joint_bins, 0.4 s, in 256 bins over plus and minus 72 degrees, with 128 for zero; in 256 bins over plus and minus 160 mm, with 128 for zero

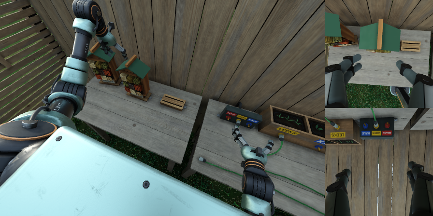R joints -30 4 128 -13 -25 -77, 478 -265 297, 96 -8 -28, 6 100 -7, 126, tips 0 -75 146, 12 74 147, -12 74 147. L joints 42 43 85 -140 108 -93, 591 503 446, 35 3 -94, 2 -100 -2, 79, tips 0 49 145, 12 -48 147, -12 -48 147. Torso joints 931. Base. Camera 118 30 841, 52 22 -83, 40 -92 0

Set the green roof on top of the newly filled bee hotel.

done
